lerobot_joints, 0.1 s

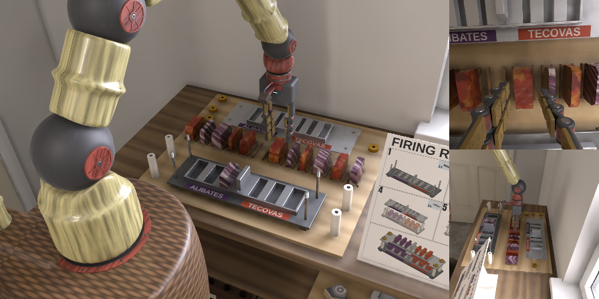R joints 10 35 33 78 1 33 -9, 643 -107 99, 0 1 -100, -4 -100 -1, 42. Torso joints 324. Base. Camera -388 -516 956, 67 38 -63, 44 -90 -8
{"j1.pos": 10.1, "j2.pos": 35.1, "j3.pos": 33.1, "j4.pos": 78.1, "j5.pos": 0.6, "j6.pos": 33.4, "j7.pos": -8.5, "grip.pos": 31, "t1.pos": 324.1, "forward.pos": 0.0, "left.pos": 0.0, "turn_left.pos": 0.0}

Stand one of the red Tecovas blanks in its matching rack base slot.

{"j1.pos": 10.0, "j2.pos": 34.9, "j3.pos": 33.4, "j4.pos": 78.4, "j5.pos": 0.5, "j6.pos": 32.8, "j7.pos": -8.3, "grip.pos": 31, "t1.pos": 324.2, "forward.pos": 0.2, "left.pos": -0.1, "turn_left.pos": 0.0}
